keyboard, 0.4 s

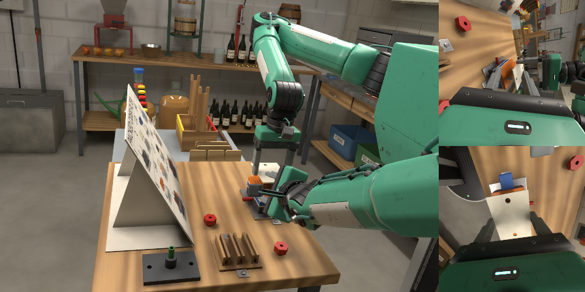R 184 418 849, 0 100 0, -98 -1 -21, 79. L 154 401 726, -25 36 90, 28 -86 42, 46. Camera 529, 4 39 92, 99 -10 0

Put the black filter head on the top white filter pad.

R> d1 f5 s1 x4 L> a29 f6 s24 k10 e9 j4
